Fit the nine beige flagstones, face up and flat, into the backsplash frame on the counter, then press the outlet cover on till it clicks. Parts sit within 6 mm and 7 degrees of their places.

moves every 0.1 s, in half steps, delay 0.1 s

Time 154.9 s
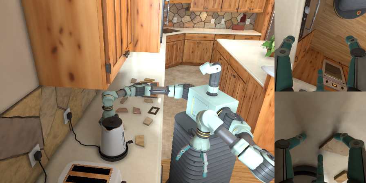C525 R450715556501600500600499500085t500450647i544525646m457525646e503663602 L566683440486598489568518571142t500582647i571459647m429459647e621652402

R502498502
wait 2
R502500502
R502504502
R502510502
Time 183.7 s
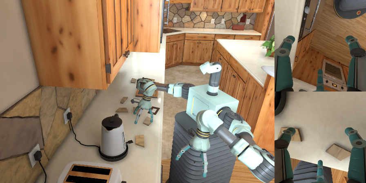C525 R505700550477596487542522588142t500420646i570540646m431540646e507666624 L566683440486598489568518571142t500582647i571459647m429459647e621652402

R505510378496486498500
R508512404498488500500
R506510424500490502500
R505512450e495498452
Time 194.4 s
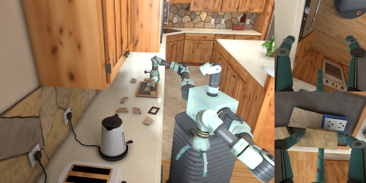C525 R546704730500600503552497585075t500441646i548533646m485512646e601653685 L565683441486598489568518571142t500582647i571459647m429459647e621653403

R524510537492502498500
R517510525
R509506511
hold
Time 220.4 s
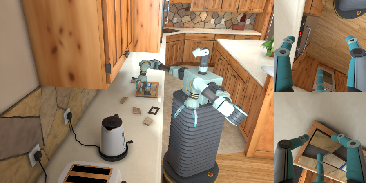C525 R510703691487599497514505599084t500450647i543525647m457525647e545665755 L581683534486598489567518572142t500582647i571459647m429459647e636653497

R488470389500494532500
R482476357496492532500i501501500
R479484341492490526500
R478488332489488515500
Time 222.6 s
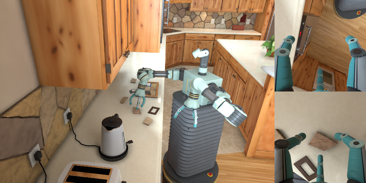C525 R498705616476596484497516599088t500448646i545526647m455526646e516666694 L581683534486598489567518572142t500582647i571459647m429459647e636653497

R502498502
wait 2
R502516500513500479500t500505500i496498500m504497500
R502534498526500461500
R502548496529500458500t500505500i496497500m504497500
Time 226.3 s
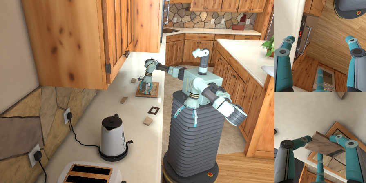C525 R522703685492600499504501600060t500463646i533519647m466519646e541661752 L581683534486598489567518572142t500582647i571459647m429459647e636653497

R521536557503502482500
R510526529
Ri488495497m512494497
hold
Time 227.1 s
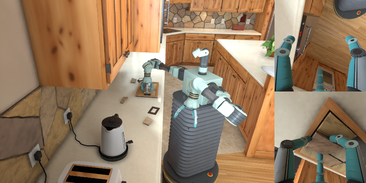C525 R524708692500600500505500600060t500463646i533519647m466519646e547663757 L580683534486598489567518572142t500582647i571459647m429459647e636653497

R504500498
R504504498
R502506498
R502504500
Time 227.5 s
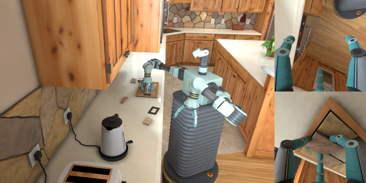C525 R525709692500600500505500600060t500463646i533519647m466519646e547664757 L580683534486598489567518572142t500582647i571459647m429459647e636653497

hold
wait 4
R502496498
hold
hold
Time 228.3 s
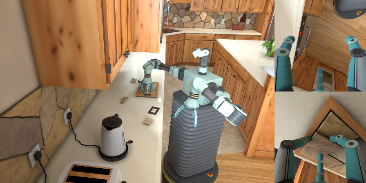C525 R525710692500600500505500600060t500463646i533519647m466519646e547664757 L580683534486598489567518572142t500582647i571459647m429459647e636653497

hold
Rt500506499i491496498m509496498
Rt500502499i497499499m503499499
R502494500t500499500i501500500m499500500
R502488500t500498500i502501500m498501500
R504470500t500497500i503502500m497501500
R504454502502500502500t500493500i505503500m495503500
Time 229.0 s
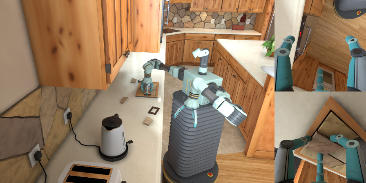C525 R525709692500600500505500600063t500462646i534520647m465520646e546663757 L580683534486598489567518572142t500582647i571459647m429459647e636653497

R499454512502504504500t500485500i512507500m488507500
R492464530503510510500t500479500i517510500m482511500
R482474565503520520500t500476500i522513500m478513500
R474480599506530532500t500479500i518510500m483510500
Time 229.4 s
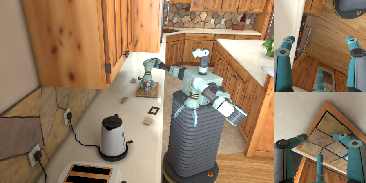C525 R524702695496600502508499600096t500444647i548528647m451528647e549661759 L580683534486598489567518572142t500582647i571459647m429459647e636653497

R464484628508540541500t500487500
R459488646508546543500
R453490657506548534500
R450492661503550522500
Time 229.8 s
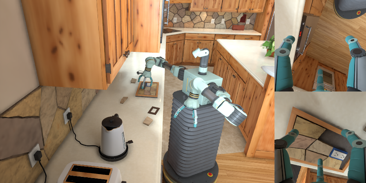C525 R515699721473596510536501593128t500427647i562536647m438536647e568663771 L581683534486598489567518572142t500582647i571459647m429459647e636653497

R448496661501550512500
R448498661498550508500t500501500e545510519
R448502661496550504500
R449506659494548502500
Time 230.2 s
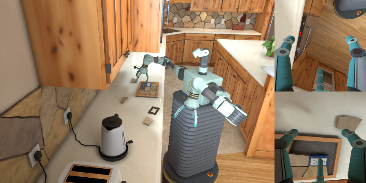C525 R507699746471594517559504580128t500427647i562536647m438536647e579664775 L580683534486598489567518572142t500582647i571459647m429459647e636654497

R453512648494544502500
R458518630494540502500
R470522596494530502500
R480522561496520502500
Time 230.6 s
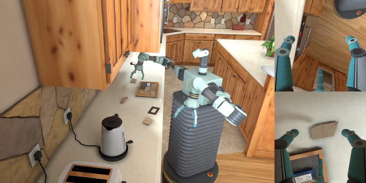C525 R499702772476595520578507562128t500428647i562536647m438536647e579664775 L580683534486598489567518572142t500582647i571459647m429459647e636653497

R490516529
R495506510500504502500
hold
hold
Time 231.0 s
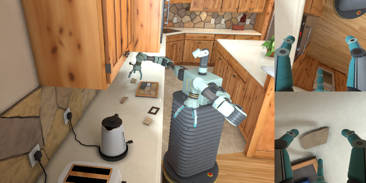C525 R497705778476595520582509556128t500428647i562536647m438536647e579664775 L580683534486598489567518572142t500582647i571459647m429459647e636653497

hold
hold
hold
R502496496
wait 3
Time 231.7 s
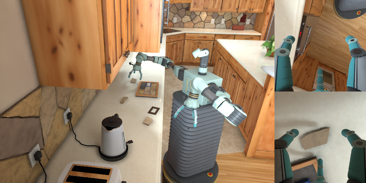C525 R496705777476595520582509556128t500428647i562536647m438536647e578664775 L580683534486598489567518572142t500582647i571459647m429459647e636653497

R500514504483504481500t500504500i498499500m503499500
R498534508468508464500t500505500i497498500m504498500
R496550506466508460500
R498552502474506470500t500503500i497498500m503498500
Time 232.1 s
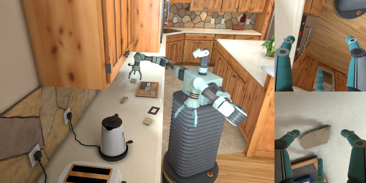C525 R496710778492600506585503553120t500432647i560534647m441534647e570664772 L581683534486598489567518572142t500582647i571459647m429459647e636653497

R500538500487504483500i497498500m504498500
R504522502494502494500t500502500i497498500m504498500
R504508500t500502500i497498500m504498500
Rt500503500i497498500m504498500
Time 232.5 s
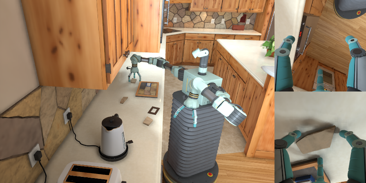C525 R496716778500600500586500551112t500435647i556532647m445532647e566665770 L581683534486598489567518572142t500582647i571459647m429459647e636653497

Rt500503500i497498500m504498500
Rt500503500i497498500m504498500
Rt500503500i497498500m504497500
Rt500503500i496498500m504497500
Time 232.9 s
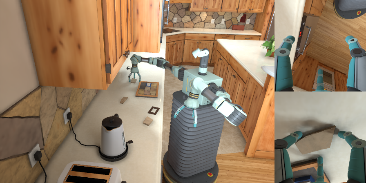C525 R496716778500600500586500551104t500439647i553530647m450529647e566665770 L580683534486598489567518572142t500582647i571459647m429459647e636653497

Rt500503500i496498500m504497500
Rt500503500i496498500m504498500
Rt500503500i496498500m504498500
Rt500504500i496498500m504498500
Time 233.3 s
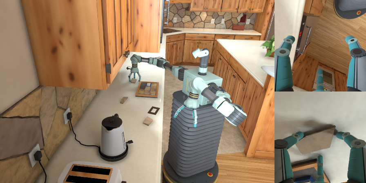C525 R496716778500600500586500551095t500442647i548528647m454526647e566665770 L580683534486598489567518572142t500582647i571459647m429459647e636653497

Rt500504500i496498500m504498500
Rt500504500i496498500m504498500
Rt500498500i496498500m504497500
Ri496498500m504497500
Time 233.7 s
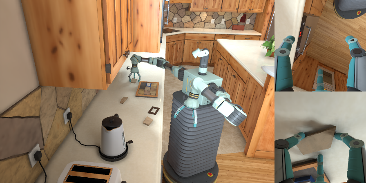C525 R496716778500600500586500551087t500445647i544526647m458524647e566665770 L580683534486598489567518572142t500582647i571459647m429459647e636653497

Ri496498500m504497500
Rt500499500i496498500m504498500
Ri496497500m505498500
Ri496497500m505498500
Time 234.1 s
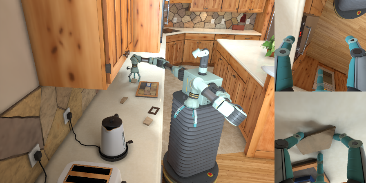C525 R496716778500600500586500551083t500442647i541524647m463521647e566665770 L580683534486598489567518572142t500582647i571459647m429459647e636653497

Ri500500499m505497500
Ri501501500m504497500
Rm505497500
Rm505497500
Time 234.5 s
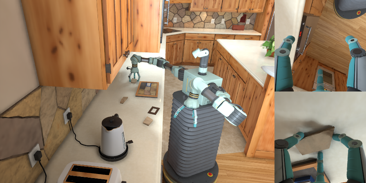C525 R496716778500600500586500551079t500442647i541524647m468518647e566665770 L580683534486598489567518572142t500582647i571459647m429459647e636653497

Rm505497500
Rm505497500
Rm505497500
Rm505497500
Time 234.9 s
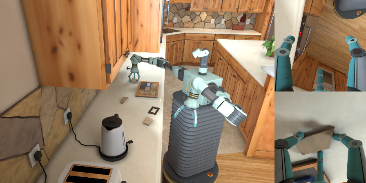C525 R496716778500600500586500551074t500442647i541524647m474515647e566665770 L580683534486598489567518572142t500582647i571459647m429459647e636653497

Rm505497500
Rt500504500i497498500m503498499
Rt500508500i492495499m506497497
Rt500512499i488493497m510494495
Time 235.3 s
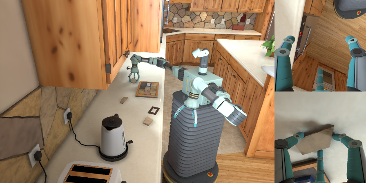C525 R496716778500600500586500551068t500445647i538522647m478514646e566665770 L580683534486598489567518572142t500582647i571459647m429459647e636653497

Ri490494498
hold
Rt500509500m508493496
Rm508492496
hold
hold
R504494500
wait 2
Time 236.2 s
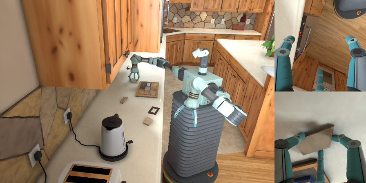C525 R496716778500600500586500551066t500445646i537522646m478514646e566665770 L580683534486598489567518572142t500582647i571459647m429459647e636653497

hold
R502472498
R502450496500502500500i492496499m507492497
R504442494500506502500
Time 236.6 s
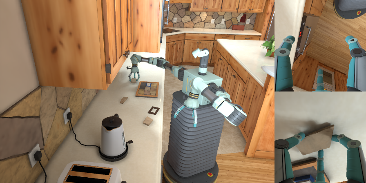C525 R496711778500600500586500551066t500445646i536522646m478514646e566664770 L580683535486598489567518572142t500582647i571459647m429459647e636653497

R506448492504516504500
R511456487505530510500
R513460481509546515500
R520464473509566523500
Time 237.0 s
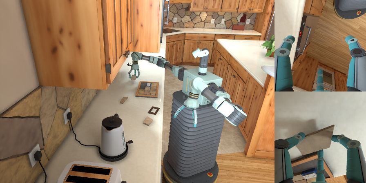C525 R497704776494600505594504533066t500445646i536522646m478514646e568664771 L580683534486598489567518572142t500582647i571459647m429459647e636653497

R524468465508582527500
R529472458502598532500e547510519 Le496500500
R529476454496606534500
R529480454490612531500
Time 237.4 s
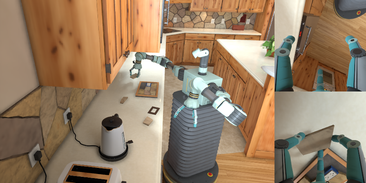C525 R501700769481597514594522476066t500445647i536522646m478514646e577665775 L581683534486598489567518572142t500582647i571459647m429459647e636654497

R529486456484612529500m507491496
R527490455479612525500
R527492455475612523500
R527494455471612518500
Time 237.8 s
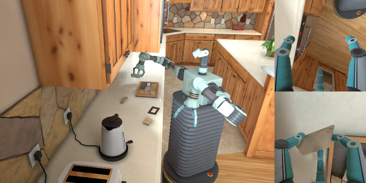C525 R505699763477596517560528425066t500445647i535522646m478513646e581666776 L580683534486598489567518572142t500582647i571459647m429459647e636654497

R529496456471612516500e496512498 Le498500500
R527498455469612514500i494495498
R527500455469612510500
R527504455468612502500
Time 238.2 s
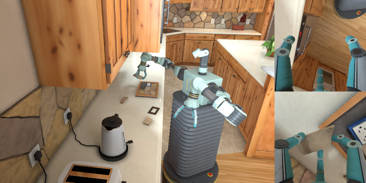C525 R510699755479597514497514401066t500445647i535522646m478513646e580668776 L580683534486598489567518572142t500582647i571459647m429459647e636653497

R527506455468612496500
R522508459471608490500
R522510463473600486500i495495499
R518514469479584485500
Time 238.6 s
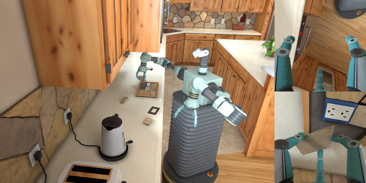C525 R514702747492600505431498427066t500445647i536522646m478513646e577667775 L580683534486598489567518572142t500582647i571459647m429459647e636653497

R516516475483568485500
R511518483489548487500
R509518488492532492500
R506512494
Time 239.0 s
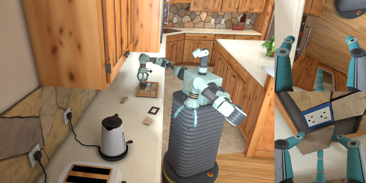C525 R516706744500600499414500450066t500445647i536522646m478513646e576667774 L580683534486598489567518572142t500582647i571459647m429459647e636653497

hold
R504498498500502500500
hold
hold
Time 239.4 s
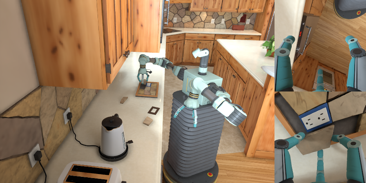C525 R516706744500600499413500451066t500445647i536522646m478513646e576667774 L580683534486598489567518572142t500582647i571459647m429459647e636653497

R502496500502500500500
R500500498508500498500
R498504498514498495500t499510499i496496499
R498508496516498493500
R498508498514498493500
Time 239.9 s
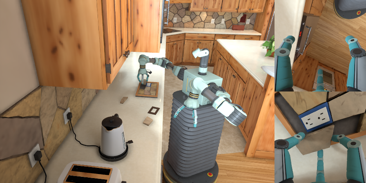C525 R516707744503600506413505451066t500445646i536522646m478513646e573666773 L580683534486598489567518572142t500582647i571459647m429459647e636653497

R500510498
R502510498506500498500
R504508496
R506506496
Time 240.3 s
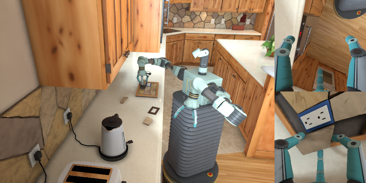C525 R516710743505599510413509451066t500445646i536522646m478513646e572666773 L580683534486598489567518572142t500582647i571459647m429459647e636653497

R504508498
R504508498
hold
R502500500
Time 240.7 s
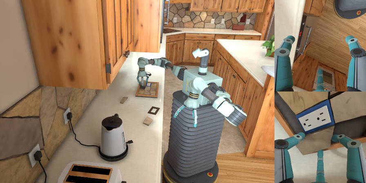C525 R516712743505599510413509451066t500445646i536522646m478513646e572666773 L580683534486598489567518572142t500582647i571459647m429459647e636653497

R502498500
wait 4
R504498500m505492497
hold
hold
Rt500505500i498498500m503496499
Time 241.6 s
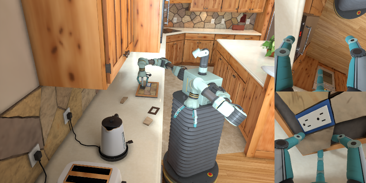C525 R516712743504599510413509451067t500444646i537522646m478514646e573666773 L580683534486598489567518572142t500582647i571459647m429459647e636653497

Rt500499500i500499500m500499500
R502496500t500498500i501501500m499501500
R502490500t500497500i502501500m497501500
R502472500t500497500i503502500m496502500
R500454496t500491500i510506500m485508500
R495448486500496506500t500488500i514508500m474515501
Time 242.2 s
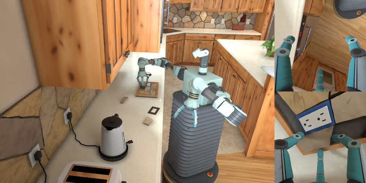C525 R516710744505599510413509451073t500441646i539523646m475515646e572666773 L580683534486598489567518572142t500582647i571459647m429459647e636653497

R488456471501490514500t500493500m474514500
R471466444502478528500t500499500i508504500m482510500
R457470415504468540500t500504500
R441474386504456542500t500506500
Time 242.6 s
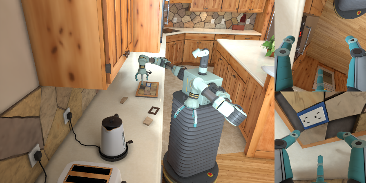C525 R511702735489599511419498442109t500434646i552531646m448530647e569664771 L580683534486598489567518572142t500582647i571459647m429459647e636653497

R430480370504452538500
R422486361504448526500e413458445
R420492359503448516500e404454432
R420494359504448508500e400458422
